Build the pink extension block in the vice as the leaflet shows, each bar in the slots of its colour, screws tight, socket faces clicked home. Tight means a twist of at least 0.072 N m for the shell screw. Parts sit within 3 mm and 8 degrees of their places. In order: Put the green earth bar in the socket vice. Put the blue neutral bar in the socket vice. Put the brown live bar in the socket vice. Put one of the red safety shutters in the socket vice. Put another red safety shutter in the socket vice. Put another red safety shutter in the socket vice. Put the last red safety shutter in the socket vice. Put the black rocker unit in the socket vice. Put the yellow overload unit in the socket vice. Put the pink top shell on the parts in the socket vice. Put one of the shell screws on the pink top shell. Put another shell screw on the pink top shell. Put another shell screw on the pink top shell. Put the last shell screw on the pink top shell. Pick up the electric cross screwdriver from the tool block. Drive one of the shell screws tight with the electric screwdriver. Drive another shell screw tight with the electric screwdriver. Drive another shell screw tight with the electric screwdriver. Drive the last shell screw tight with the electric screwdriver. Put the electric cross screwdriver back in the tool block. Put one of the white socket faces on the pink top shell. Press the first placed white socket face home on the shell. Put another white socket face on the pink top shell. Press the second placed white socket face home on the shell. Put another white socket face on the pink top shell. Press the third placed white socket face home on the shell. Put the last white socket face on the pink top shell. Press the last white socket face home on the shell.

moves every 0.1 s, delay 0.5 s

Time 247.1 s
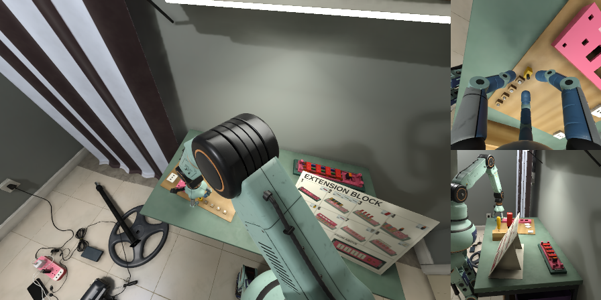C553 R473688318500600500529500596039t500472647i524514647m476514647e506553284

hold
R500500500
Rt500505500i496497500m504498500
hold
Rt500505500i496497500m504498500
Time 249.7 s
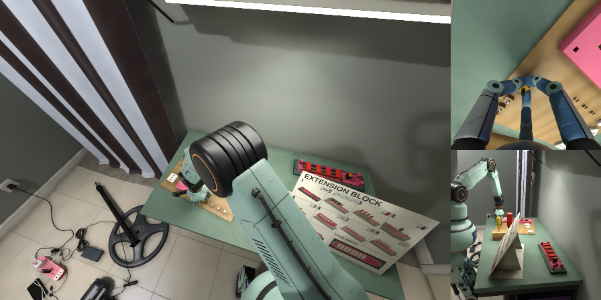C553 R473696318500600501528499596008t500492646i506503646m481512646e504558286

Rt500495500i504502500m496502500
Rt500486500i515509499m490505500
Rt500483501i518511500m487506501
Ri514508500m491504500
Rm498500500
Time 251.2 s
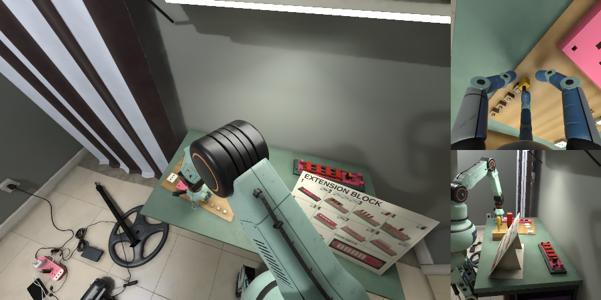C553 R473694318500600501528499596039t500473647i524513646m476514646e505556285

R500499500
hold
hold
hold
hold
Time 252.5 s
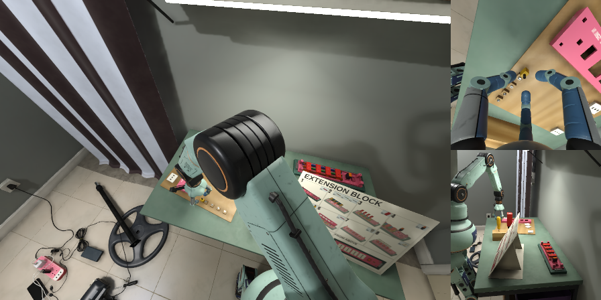C553 R473683318500600500525500597039t500473647i524513646m476514646e508549282

R502500501500463499500
R501500500500464500500
R501500500500464500500
R502500500500464500500
R502500501500463500500
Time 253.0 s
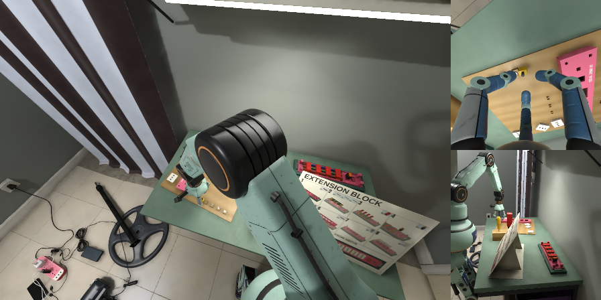C553 R473683318500600501468499595039t500473647i524513646m476514646e509549282

R501500501500463499500
R501501501500463499500
R502500500500463500500
R502500500501464500500
R502500501501463500500
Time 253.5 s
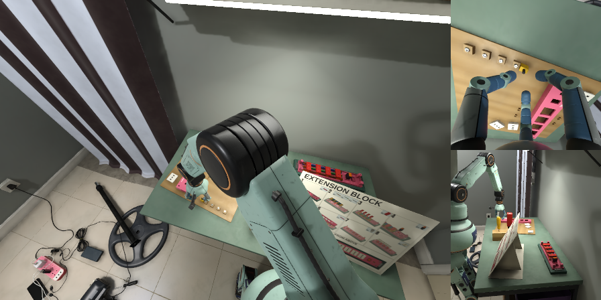C553 R474683319500600500415500553039t500473647i524513646m476514646e509549283

R501500501500463500500
R501500501500463499500
R502500501500464499500
R502500500500468500500
R502500500500472500500
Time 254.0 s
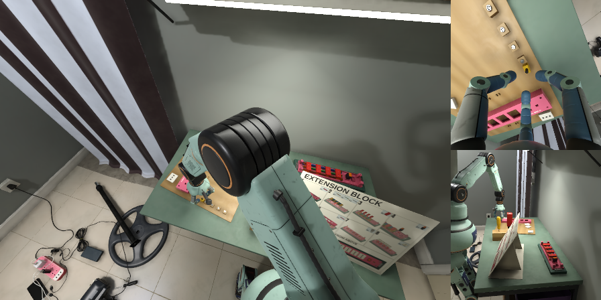C553 R475683319500600500401500486039t500473647i524513646m476514646e509549283

R501500500500480500500
R500500500500488500500
R500500500500495500500
hold
hold
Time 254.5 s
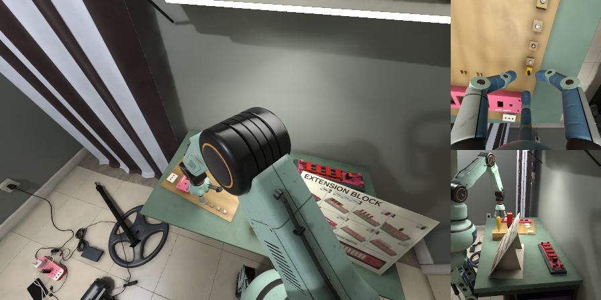C553 R476683319500600500431500427039t500473647i524513646m476514646e510549283

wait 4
R500501500
R500504500
R499505500
R499506500501499500500
R499506499
R499505499500500500500
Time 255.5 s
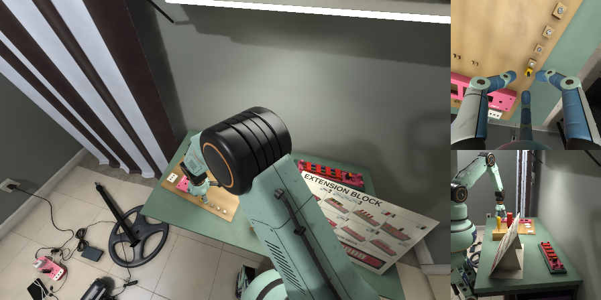C553 R476683319500600500448500415039t500473647i524513646m476514646e510548283

R500505499
R500506500
R500506500
R500506500
R500505500
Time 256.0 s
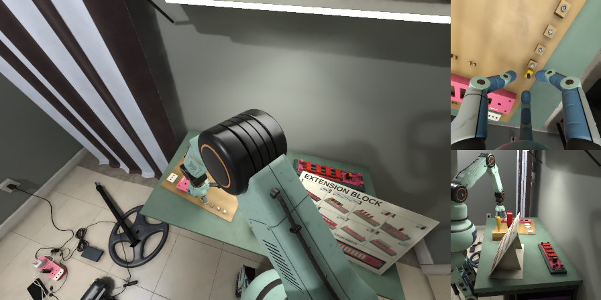C553 R476686319500600500448500414039t500473647i524513646m476514646e509550284

R499506500
R499506500
R500506499
R500505500
R500505500
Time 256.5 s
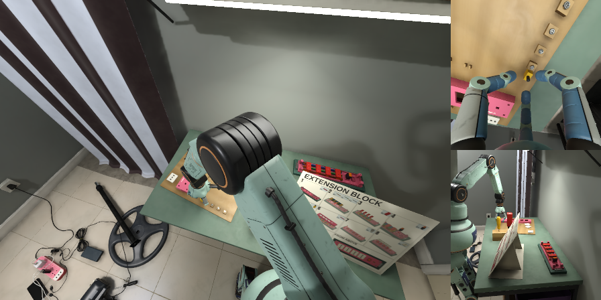C553 R476689319500600500448500415039t500473647i524513646m476514646e508552285

R500506500
R500506500
R500506500
R500506500
R500504500
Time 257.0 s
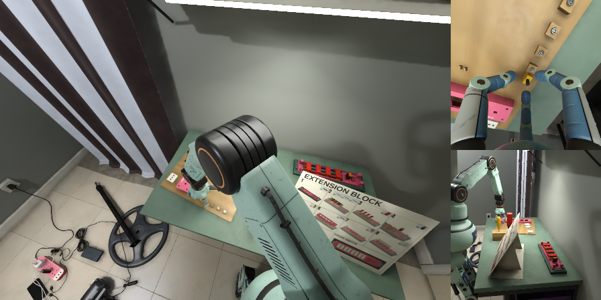C553 R476692319500600500448500415039t500473647i524513646m476514646e507555286

R500500500
hold
Ri500501501
hold
hold
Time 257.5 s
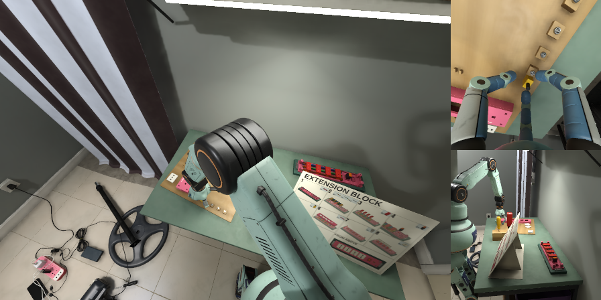C553 R476695319500600500448500415039t500473647i524513646m476514646e506557287

hold
R500494500
R501486500
R501478500
R501475500500499500500
R500481499
R500488500
R500494500
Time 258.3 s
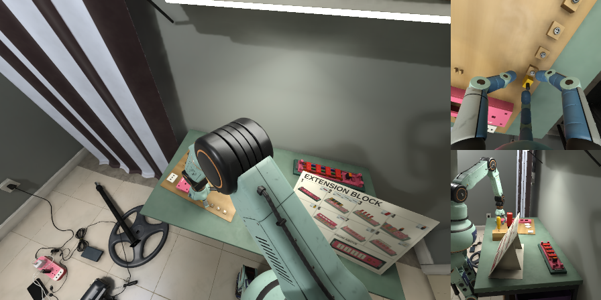C553 R476694319500600500448500415039t500473647i524514647m476514646e507556287

hold
hold
hold
hold
hold
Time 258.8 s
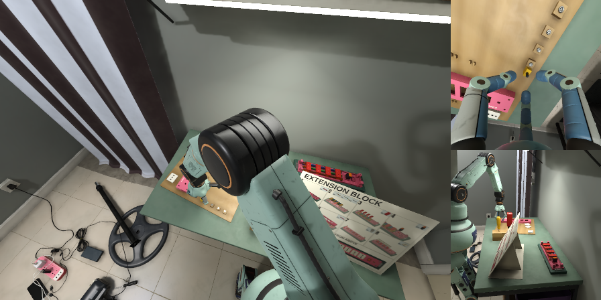C553 R476684319500600500449500414039t500473647i524514647m476514646e510549283

hold
R499503500500507500500t500503499i497498499m502499499
R498506500500515500500t500506498i493495497m506496498
R497510499500523500500t500502499i498498499m502499499
R496513499500529500500t500504499i495497499m505497499
R497514499500526500500t500499501i501501501m499501501
R498513499500519500500t500503499i496498499m503498499
R498513500500512501500t500498501i502501501m498501501
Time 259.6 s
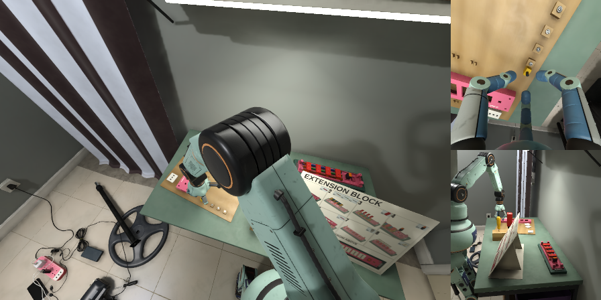C553 R476684319500600500445500416038t500473647i524514647m476514646e510549283

R499513500500505501500i502501501
R500511500500501500500
R500509500
R500506500
Rt500504500i496498500m503498500
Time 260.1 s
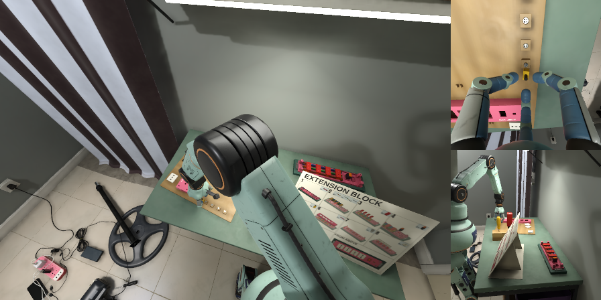C553 R474690318500600500415500447029t500477646i519511645m480511645e507554285

hold
Rt500505500
Rt500504500i496498500m503498500
Rt500504500i496498500m503498500
Rt500504500i496498500
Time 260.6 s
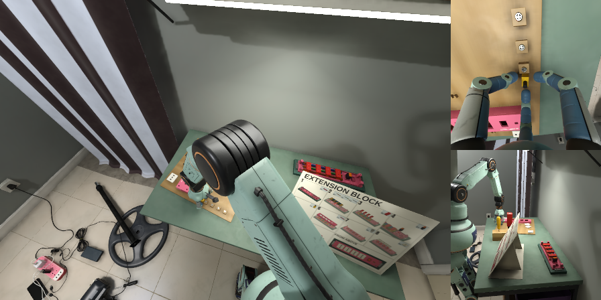C553 R474696318500600500413500451032t500476646i520512646m479512646e505558287

Rt500504500i496497500m503498500
Rt500504500i496497500m503498500
Rt500505500i496497500m503498500
Rt500499500i501500500m504498501
Ri501500499
